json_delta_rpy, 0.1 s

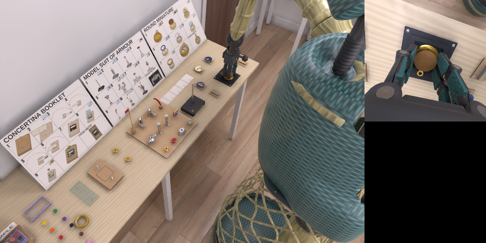R 629 -390 43, 1 0 -100, -13 99 0, 42. Camera -71 739 1324, 41 -44 -80, -73 -68 0

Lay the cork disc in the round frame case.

{"arm": {"position": {"x": 0.3, "y": 0.1, "z": -0.6}, "grip": 0.34}}
